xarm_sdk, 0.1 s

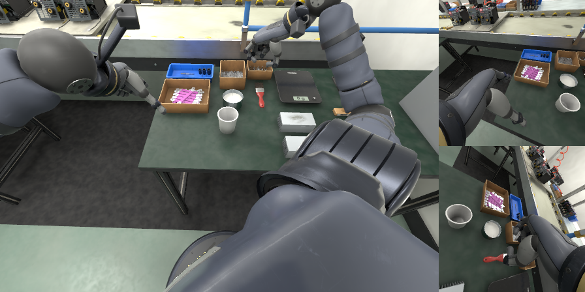R 405 -517 187, 4 -7 -100, 95 31 2, 18, tips 16 24 106, 17 69 107, 6 44 73, -10 40 65, -21 39 59. L 469 -167 223, -11 -46 -88, -99 13 5, 96, tips 15 12 123, 21 -106 124, 4 -106 125, -13 -107 122, -28 -104 102. Camera 102 -49 521, 41 -39 -83, -69 -73 0
right.set_servo_cartesian([404.9, -517.2, 186.7, 179.0, 4.4, 108.0])
right.set_gripper_position(160)
right.move_thumb(16.2, 23.5, 106.2)
right.move_index(17.1, 69.5, 106.5)
right.move_middle(6.2, 43.6, 72.8)
right.move_ring(-9.7, 40.1, 65.3)
right.move_little(-21.4, 39.1, 58.7)
left.set_servo_cartesian([469.5, -167.4, 223.1, 176.6, -27.8, -96.1])
left.set_gripper_position(850)
left.move_thumb(15.1, 12.0, 123.1)
left.move_index(21.1, -105.7, 124.2)
left.move_middle(4.0, -106.3, 125.3)
left.move_ring(-12.5, -106.9, 121.6)
left.move_little(-28.1, -104.4, 102.2)

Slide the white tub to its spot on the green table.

right.set_servo_cartesian([403.5, -527.0, 160.5, 178.8, 6.0, 114.0])
right.set_gripper_position(59)
right.move_thumb(17.2, 33.5, 103.2)
right.move_index(19.1, 58.5, 102.5)
right.move_middle(6.2, 43.6, 70.8)
right.move_ring(-9.7, 40.1, 62.3)
right.move_little(-21.4, 40.1, 56.7)
left.set_servo_cartesian([458.9, -191.9, 201.3, 176.1, -36.7, -98.3])
